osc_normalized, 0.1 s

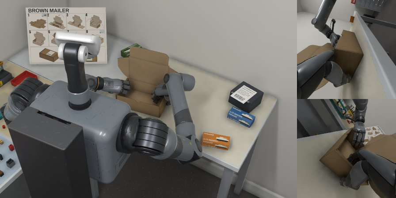R 618 -48 826, 27 3 -96, -3 100 2, 38, tips 17 22 123, 26 76 124, 6 77 124, -15 73 121. L 601 156 825, 69 -15 -70, -12 94 -32, 7, tips 16 -36 123, 24 -57 123, 6 -61 124, -14 -66 122. Base. Camera -616 -522 2035, 68 30 -67, 43 -90 2

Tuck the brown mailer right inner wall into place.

[0.002, -0.007, -0.004, -0.040, 0.009, 0.001, 0.33, 0.000, 0.000, 0.000, 0.000, 0.000, 0.000, 0.000, 0.000, 0.000, 0.000, 0.000, 0.000, 0.000, 0.000, 0.000, 0.000, 0.000, 0.000, 1.00, 0.006, -0.001, 0.000, 0.000, 0.000, 0.000, 0.000, 0.000, 0.000, 0.000, 0.000, 0.000, 0.000, 0.000, 0.000]
